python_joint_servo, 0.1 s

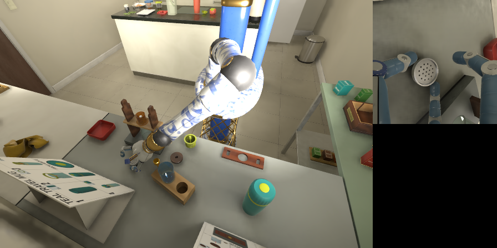R joints -24 72 -48 105 4 4 141, 535 -267 30, 19 -68 -71, -76 -56 33, 61, tips 0 -39 147, 34 19 146, -33 19 147. Torso joints 587. Base. Camera 799 148 679, -62 -29 -73, -37 93 -5
arm.servo_j([-0.424, 1.251, -0.831, 1.831, 0.066, 0.072, 2.455])
arm.gripper.move(0.061)
arm.move_thumb(0.000, -0.039, 0.147)
arm.move_index(0.034, 0.019, 0.146)
arm.move_middle(-0.033, 0.019, 0.147)
torso.move(0.587)
base.move(0.000, 0.000, 0.000)

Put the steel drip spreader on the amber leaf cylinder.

arm.servo_j([-0.420, 1.254, -0.828, 1.831, 0.067, 0.064, 2.454])
arm.move_thumb(0.000, -0.040, 0.146)
arm.move_index(0.034, 0.019, 0.147)
